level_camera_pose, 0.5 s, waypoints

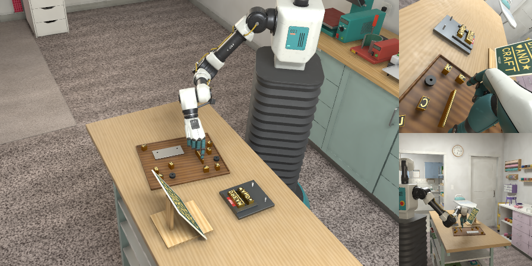R 41 1138 1364, 0 100 0, 33 0 -94, 63, tips 15 -6 124, 15 100 125, 6 44 75, -10 41 66, -21 39 60. Base. Camera 1204, 3 61 79, 100 -4 0
R510785591500600500533500406063t500500500i500500500m500500500r500500500l500500500 B500500500

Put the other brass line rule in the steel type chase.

R511787592500600500537500407063
